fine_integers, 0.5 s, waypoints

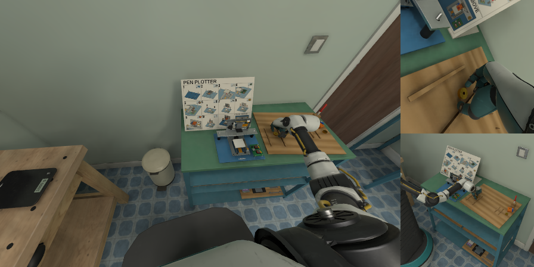R 483 -608 29, 5 -25 -97, 98 19 0, 21, tips 15 21 124, 15 71 125, 6 43 74, -10 40 66, -21 39 59. Base. Head -15 48. Camera 82 -26 655, 62 -17 -76, -26 -97 0
48334,-60765,2894,18643,22637,-2435,2093,1471,2149,12408,1520,7140,12505,608,4344,7401,-965,4047,6631,-2143,3944,5934,0,0,0,-2604,8370

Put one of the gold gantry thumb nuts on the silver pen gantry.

48328,-60706,2486,18622,22639,-2435,1416,1463,2650,12405,1510,6750,12503,632,4349,7389,-971,4072,6652,-2125,3945,5938,3,6,-1,-2601,8370
